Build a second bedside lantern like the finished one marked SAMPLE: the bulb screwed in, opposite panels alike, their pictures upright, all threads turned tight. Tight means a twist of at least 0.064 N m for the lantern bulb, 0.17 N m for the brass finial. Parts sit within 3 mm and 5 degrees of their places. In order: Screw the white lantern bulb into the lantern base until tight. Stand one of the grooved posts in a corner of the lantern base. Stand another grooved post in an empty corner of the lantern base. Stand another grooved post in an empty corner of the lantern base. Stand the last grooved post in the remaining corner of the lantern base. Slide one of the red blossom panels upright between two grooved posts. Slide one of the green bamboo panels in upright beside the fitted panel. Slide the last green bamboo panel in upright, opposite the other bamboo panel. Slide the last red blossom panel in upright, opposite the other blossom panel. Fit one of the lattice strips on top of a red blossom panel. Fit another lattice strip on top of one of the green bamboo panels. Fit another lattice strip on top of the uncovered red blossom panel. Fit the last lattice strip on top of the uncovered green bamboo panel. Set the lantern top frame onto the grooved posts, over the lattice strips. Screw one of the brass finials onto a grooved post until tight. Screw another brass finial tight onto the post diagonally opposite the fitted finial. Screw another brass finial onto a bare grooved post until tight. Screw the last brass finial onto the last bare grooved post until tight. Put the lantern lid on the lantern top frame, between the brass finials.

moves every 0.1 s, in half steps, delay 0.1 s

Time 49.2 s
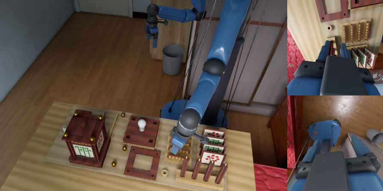C546 R515742601500600500467500594094e590701624 L537739396486599508547500588035e579682464

L538490465499462502500
L525492477499474502500
L515496486500484500500
L506498494
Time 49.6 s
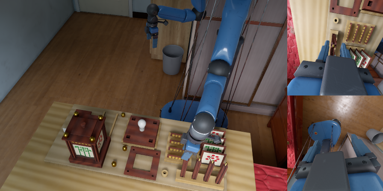C546 R515742601500600500467500594094e590701624 L545737389483598504522500597035e584681461

L503500499500498500500
hold
hold
L500510500
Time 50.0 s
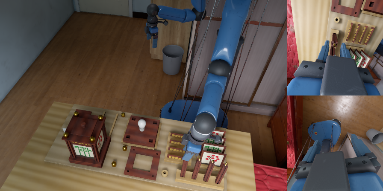C546 R515742601500600500467500594094e590701624 L546737388483598504520500598035e584681461

L500526500
L500546500500502500500
L500562500
L502564501
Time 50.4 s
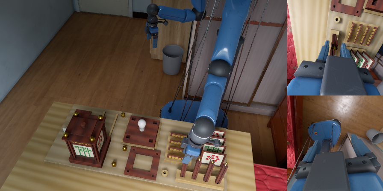C546 R515742601500600500467500594094e590701624 L546745388483598504521500598035e584681461

L502556501
L500540500
L500528500
L500514500
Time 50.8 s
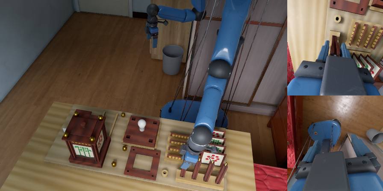C546 R515742601500600500467500594094e590701624 L546756388483598504521500598035e583679459

hold
hold
L502498501500500500465
hold
hold
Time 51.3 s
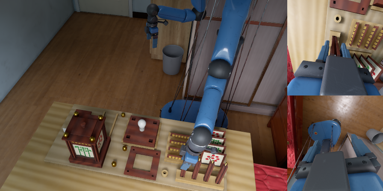C546 R515742601500600500467500594094e590701624 L546757388483598504521500598035e583679458

hold
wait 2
L500498500
L500490500
L500476500
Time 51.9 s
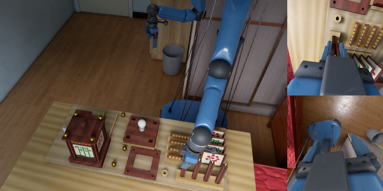C546 R515742601500600500467500594094e590701624 L546757388483598504521500598023e583679458

L500454500
L499434502
L495424509
L485424518
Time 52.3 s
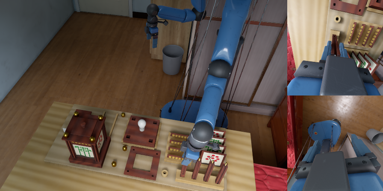C546 R515742601500600500467500594094e590701624 L546748388483598504521500598023e584681461

L470448536
L456472552
L444494567
L436506573
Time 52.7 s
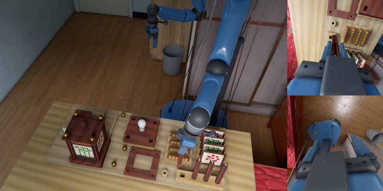C546 R515742601500600500467500594094e590701624 L540736396483598504521500598023e583685466

L433512574
L430512571
L427512567
L426512565
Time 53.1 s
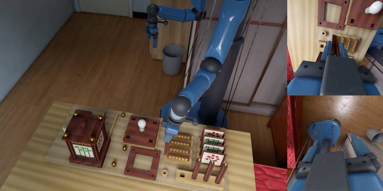C546 R515742601500600500467500594094e590701624 L525738412483599504521500598023e579689476

L424512564
L421512561
L418510556
L418510556
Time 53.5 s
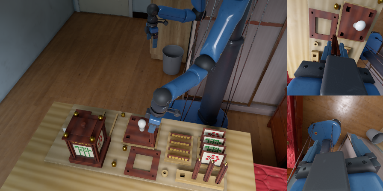C546 R515742601500600500467500594094e590701624 L507741426483599504521500598023e572689482

L415510553
L417510549
L426508541
L440506532
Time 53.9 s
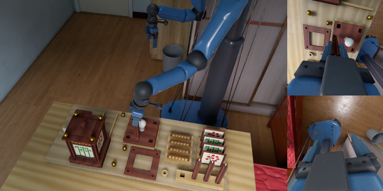C546 R515742601500600500467500594094e590701624 L489744438483599504521500598023e562685484

L460506522
L479506512
L492502504
hold
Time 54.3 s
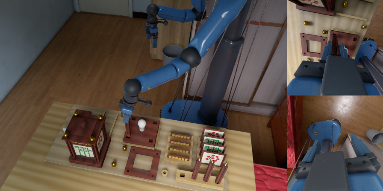C546 R515742601500600500467500594094e590701624 L479745443483599504521500598023e556681484

hold
hold
L500508500
L500514500
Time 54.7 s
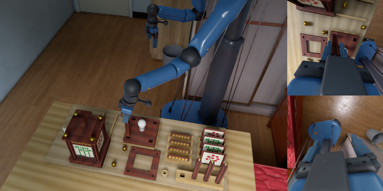C546 R515742601500600500467500594094e590701624 L479745443483598504521500598023e556681484

L500514500
L500514500498500499500
L500514500
L500512500
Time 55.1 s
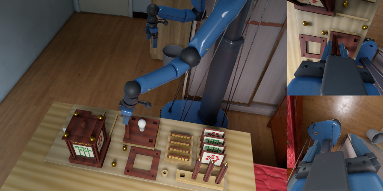C546 R515742601500600500467500594094e590701624 L479749443483599504521500598023e555681484

L500518500
L500524500
L500522500
L501518498
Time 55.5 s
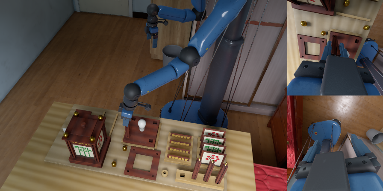C546 R515742601500600500467500594094e590701624 L479753443483599503521500598023e555680484

hold
L502506501
hold
hold
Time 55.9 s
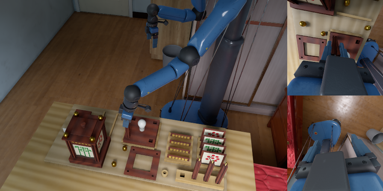C546 R515742601500600500467500594094e590701624 L479755443483599503521500598023e554679483

L500506500500500500511
hold
hold
hold
hold
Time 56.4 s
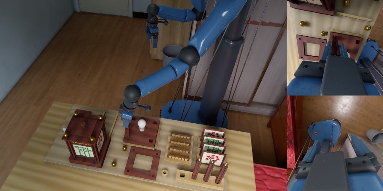C546 R515742601500600500467500594094e590701624 L479755443483599503521500598030e554679483

hold
L502496501
L502486501
L502472501
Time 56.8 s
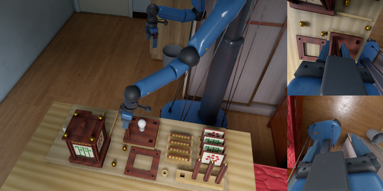C546 R515742601500600500467500594094e590701624 L479755443483599503521500598034e554680483

L500456500
L500442500
L503434499
L508436494
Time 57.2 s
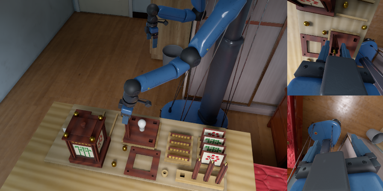C546 R515742601500600500467500594094e590701624 L479744443483598503521501598034e556681484

L521444484
L537454475
L558472457
L577490445
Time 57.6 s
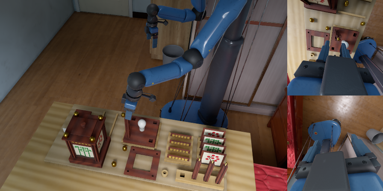C546 R515742601500600500467500594094e590701624 L485733439483598503521501598034e559683484

L585498439
L586500437
L589502436
L588502438
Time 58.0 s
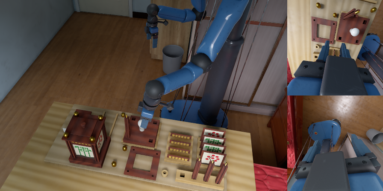C546 R515742601500600500467500594094e590701624 L504732425483598503521500598034e568687480

L586502437
L586502437
L588502438
L588500438
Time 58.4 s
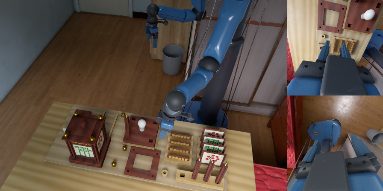C546 R515742601500600500467500594094e590701624 L524733411483598503521500598034e577688475

L589500436
L589502436
L586502437500498500500
L584502439
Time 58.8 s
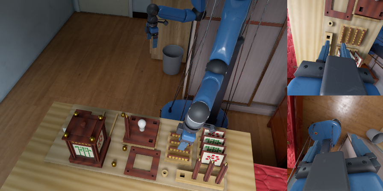C546 R515742601500600500467500594094e590701624 L543733397483598504521500598034e584687469

L572502447
L557508461
L533514478
L514520490
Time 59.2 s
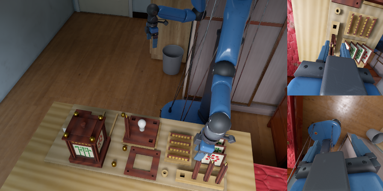C546 R515742601500600500467500594094e590701624 L558735386482598504521500598034e590683461

L503514497
hold
hold
hold
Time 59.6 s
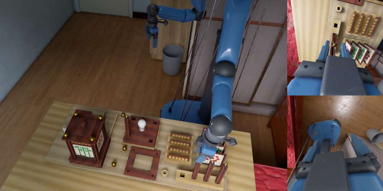C546 R515742601500600500467500594094e590701624 L559737386483598504521500598034e590683461

L502510501
L502526501
L500546500
L500560500
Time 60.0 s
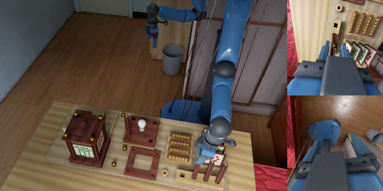C546 R515742601500600500467500594094e590701624 L559741386483598504521500598034e590683461

L500564500
L501556498
L502542501
L502528501
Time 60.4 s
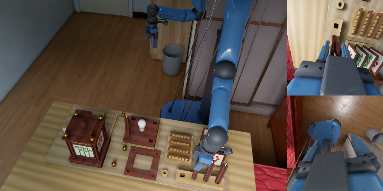C546 R515742601500600500467500594094e590701624 L559755385483598504521500598034e590681459

L502514501
L500502500
hold
L500498500500502500466
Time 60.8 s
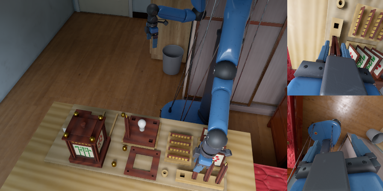C546 R515742601500600500467500594094e590701624 L559758386483598504521500598034e590681459

hold
hold
hold
hold
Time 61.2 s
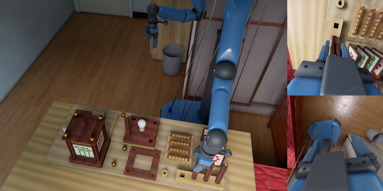C546 R515742601500600500467500594094e590701624 L559757386483598504522500598027e590681458

hold
L500498500
L500488500
L500474500
L499452502
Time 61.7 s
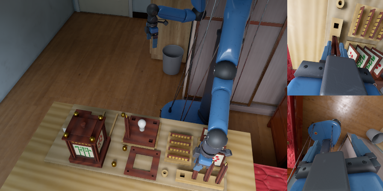C546 R515742601500600500467500594094e590701624 L559756385483598504521500598023e590681459

L496432505
L486424516
L470430530
L453454549
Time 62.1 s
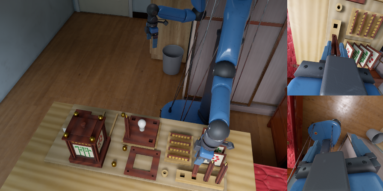C546 R515742601500600500467500594094e590701624 L558743387483598503521501598023e590684462

L437480563
L429502572
L427512574
L427514574
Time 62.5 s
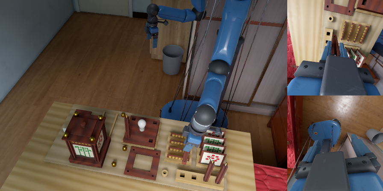C546 R515742601500600500467500594094e590701624 L545737400483598503521500598023e586689471

L429514572
L429514572
L429516572
L429514572
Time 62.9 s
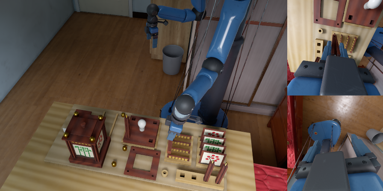C546 R515742601500600500467500594094e590701624 L529741416483598503521500598023e582693481

L432514571
L439512563
L450510552
L466510535
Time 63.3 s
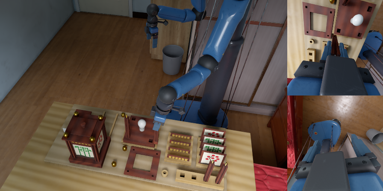C546 R515742601500600500467500594094e590701624 L514744432483598504521500598023e578694487

L483508517
L494504506
L499500502500502500500
hold
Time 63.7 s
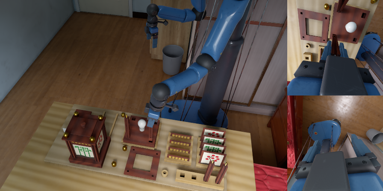C546 R515742601500600500467500594094e590701624 L509746437483598504521500598023e577694489

hold
L500506500
L499514497
L499516497
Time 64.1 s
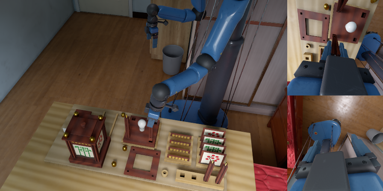C546 R515742601500600500467500594094e590701624 L509746437483598504522500597023e577694489

L500514500
L502512501
L502512501
L500518500
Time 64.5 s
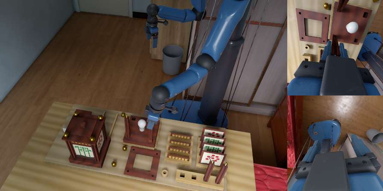C546 R515742601500600500467500594094e590701624 L509750436483599504522500597023e577694489

L500524500
L500524500
L500518500
L500508500
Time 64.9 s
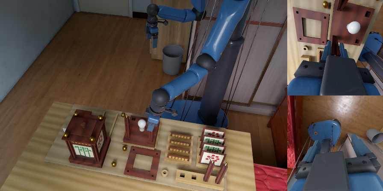C546 R515742601500600500467500594094e590701624 L509754436483598504522500597023e577694489

hold
hold
hold
L500504500500500500511
hold
